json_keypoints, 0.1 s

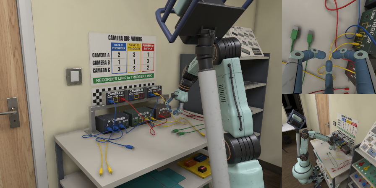R 420 -110 943, 27 23 -94, 92 -33 19, 19, tips 0 -17 133, 15 9 133, -15 9 133. Base. Camera -403 773 1296, 77 -61 -20, -62 -79 0
{"arm": {"points": [387.6, -137.2, 1055.2, 402.4, -103.6, 939.4, 438.0, -116.3, 946.6], "thumb": [0.0, -17.2, 132.8], "index": [14.7, 8.5, 132.8], "middle": [-15.2, 8.9, 132.8]}, "base": [0.0, 0.0, 0.000]}

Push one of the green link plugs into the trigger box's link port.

{"arm": {"points": [382.6, -161.2, 1048.4, 385.1, -118.5, 934.7, 423.1, -121.5, 940.9], "index": [13.9, 8.1, 133.0], "middle": [-14.6, 8.6, 132.6]}}
